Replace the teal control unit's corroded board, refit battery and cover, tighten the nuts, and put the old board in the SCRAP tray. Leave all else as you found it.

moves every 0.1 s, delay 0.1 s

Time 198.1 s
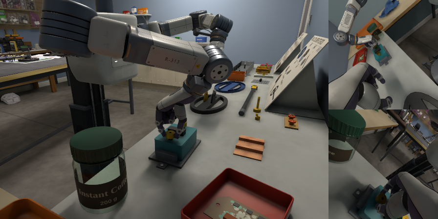C521 R504567383500600500411500545010t515529624i516565625m507544566r490540559l479540554e453499358 L545544464500600500548500588021t515478624i515428625m507457574r490459566l479461560e550488565

R499500500500558500500
R499500500500559500500m500501498r499501499
R500500500501559500500e450503488
R499500500500559499500m500501499r500501499l500501499
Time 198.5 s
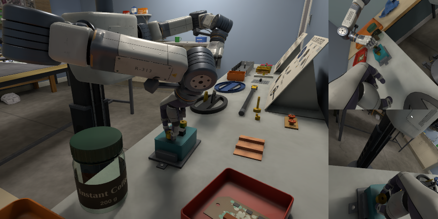C521 R504567383500600500470500595010t515529625i516565625m507544563r490541557l478541552e438502353 L545544464500600500548500588021t515478624i515428625m507457574r490459566l479461560e550488565

R499500500500559499500
R499500500500558500500e450496497
R500500500500554500500
R500500501500548499500
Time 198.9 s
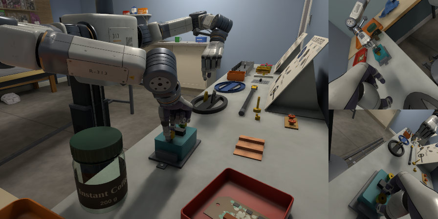C521 R504567383499600500555500583010t515530625i516565625m507545562r490542556l478542551e414501351 L545544464500600500548500588021t515478624i515428625m507457574r490459566l479461560e550488565

R500501501499543499500
R500500501500541500500
R500500501500539500500
R500500501500538500500
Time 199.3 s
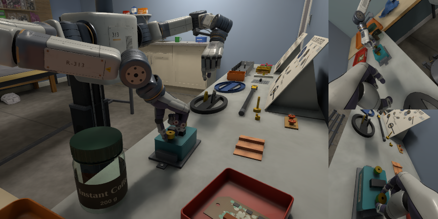C521 R504567383500600500589500545010t515530625i516565625m507545562r490542556l478542551e406500351 L545544464500600500548500588021t515478624i515428625m507457574r490459566l479461560e550488565

R500500501500539500500e497509499
R500501501500542500500
R500501500500545500500
R500500500500549500500
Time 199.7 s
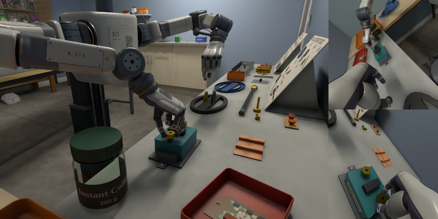C521 R504567383500600501600500494010t515530624i516565625m507545562r490542556l478542551e405503351 L545544464500600500548500588021t515478624i515428625m507457574r490459566l479461560e550488565

R501500500500553501500
R501501500500557501500e557498500
R501501500499558501500
R500500500499559501500e566499509
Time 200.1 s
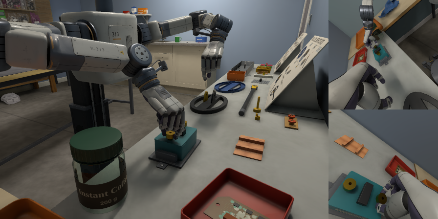C521 R504567383501600502573501432010t515530625i516565625m507545562r490542556l478542551e419503350 L545544464500600500548500588021t515478624i515428625m507457574r490459566l479461560e550488565

R500500500499560502500
R500501500500560502500e560491518
R500501500500560502500e553475520
R500501500500560502500e548462524
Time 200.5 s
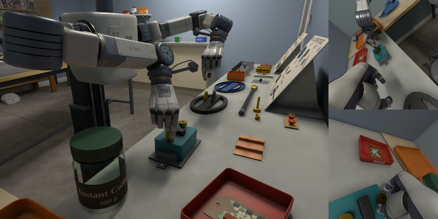C521 R504568383502600501503501400010t515530625i516565625m507545562r490542556l478542551e443503354 L545544464500600500548500588021t515478624i515428625m507457574r490459566l479461560e550488565

R500500500500556503500e538464523
R500500500500540502500e523477516
R500502503501523502500e517477515
R500502503501512502500e519452527
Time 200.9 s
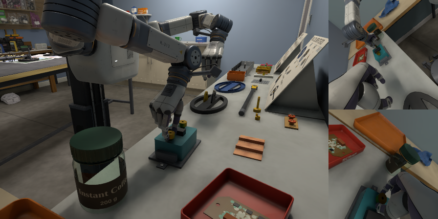C521 R504567383501600500437500422010t515530625i516565625m507545562r490542556l478542551e457490361 L545544465500600500548500588021t515478624i515428625m507457574r490459566l479461560e550488565

R499501501501511501500e523436540
R499500499500512501500e520443542
R499500499500512501500e515463533
R500500499500510500500e512478524
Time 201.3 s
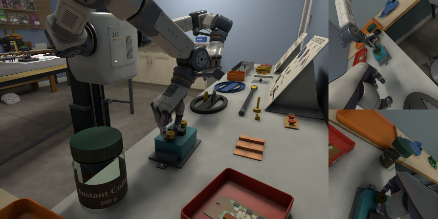C521 R504567383500600500425500434010t516530624i516566625m507545562r490542556l478542551e465471373 L545544465500600500548500588021t515478624i515428625m507457574r490459566l479461560e550488565

R499500499500507500500
hold
hold
R500501500500499500500t502518494r499501500
